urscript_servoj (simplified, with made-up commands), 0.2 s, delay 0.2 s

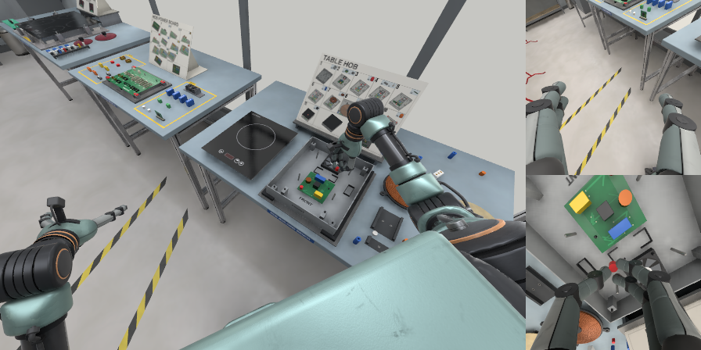R joints 15 45 93 46 -107 5, 468 -476 960, 0 0 -100, 100 -5 0, 3, tips 0 -11 146, 12 12 148, -12 5 146. L joints -6 15 139 0 -80 91, 508 293 1067, 80 13 -59, -2 -97 -24, 126, tips 0 75 145, 12 -74 147, -12 -74 147. Torso joints 782. Base. Head -22 52. Camera 122 -30 1537, 57 -23 -79, -37 -93 0
right: servoj([0.2671, 0.7891, 1.6194, 0.8011, -1.8690, 0.0916])
right: rq_move(249)
right: set_thumb([0.000, -0.011, 0.146])
right: set_index([0.012, 0.012, 0.148])
right: set_middle([-0.012, 0.005, 0.146])
left: servoj([-0.1004, 0.2540, 2.4184, 0.0013, -1.3946, 1.5808])
left: rq_move(0)
left: set_thumb([0.000, 0.075, 0.145])
left: set_index([0.012, -0.074, 0.147])
left: set_middle([-0.012, -0.074, 0.147])
set_torso([0.782])
set_base([0.000, 0.000, 0.0000])
set_head([-0.3842, 0.9083])

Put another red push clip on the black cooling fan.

right: servoj([0.4695, 0.6426, 1.3952, 0.6066, -1.8957, 0.4113])
right: rq_move(255)
right: set_thumb([0.000, -0.006, 0.144])
right: set_index([0.012, 0.004, 0.145])
right: set_middle([-0.012, 0.005, 0.145])
left: servoj([-0.1012, 0.2540, 2.4197, 0.0011, -1.3948, 1.5810])
set_base([0.000, 0.000, 0.0002])
